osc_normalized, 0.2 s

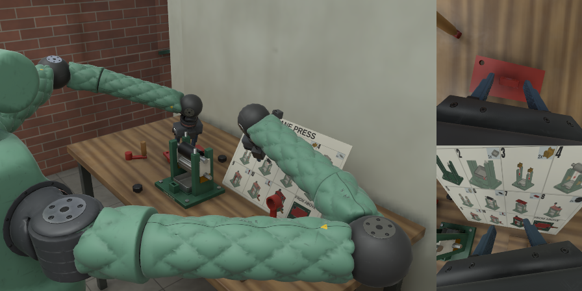R 737 -292 204, 57 6 -82, 9 -100 -1, 58. L 895 188 58, 15 31 -94, 90 -44 0, 62. Base. Camera -270 -845 784, 73 54 -42, 60 -80 0

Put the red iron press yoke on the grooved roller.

[0.000, 0.000, 0.000, 0.000, 0.000, 0.000, -0.06, 0.001, 0.002, -0.038, 0.000, 0.000, 0.000, -0.13, 0.000, 0.000, 0.000]
